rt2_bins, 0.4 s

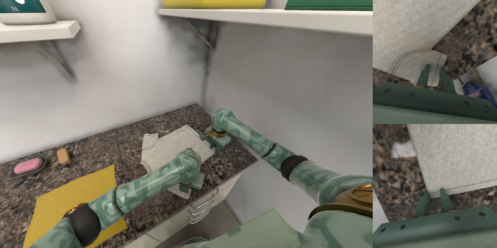R 441 -298 429, 0 1 -100, 95 30 0, 26. L 317 -105 429, 10 -7 -99, -63 -78 -1, 26. Base. Head -20 43. Camera 129 -29 966, 69 -25 -68, -34 -94 0

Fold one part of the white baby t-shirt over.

0 127 128 124 128 128 128 195 128 128 125 128 128 128 196 128 128 128 128 128
